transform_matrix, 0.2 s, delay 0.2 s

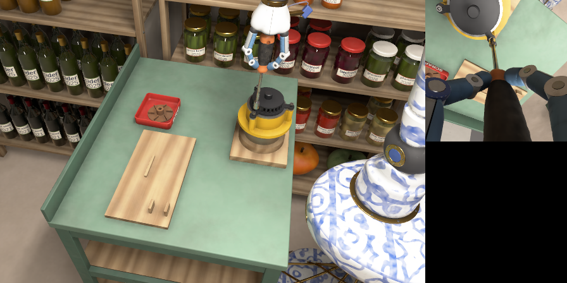R 390 -179 339, 2 6 -100, -4 100 6, 18, tips 0 -14 145, 17 8 145, -16 9 146. Base. Camera 386 595 879, 10 -67 -73, -98 -18 3
matrix: -0.999 -0.042 0.018 0.390 -0.041 0.998 0.057 -0.179 -0.021 0.056 -0.998 0.339; gripper: 0.018; thumb: 0.000 -0.014 0.145; index: 0.017 0.008 0.145; middle: -0.016 0.009 0.146
base: 0.000 0.000 0.000

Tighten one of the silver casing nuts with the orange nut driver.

matrix: -0.999 -0.042 0.020 0.395 -0.041 0.996 0.085 -0.184 -0.023 0.084 -0.996 0.332; gripper: 0.004; thumb: 0.000 -0.004 0.140; index: -0.008 0.001 0.131; middle: 0.009 0.001 0.131
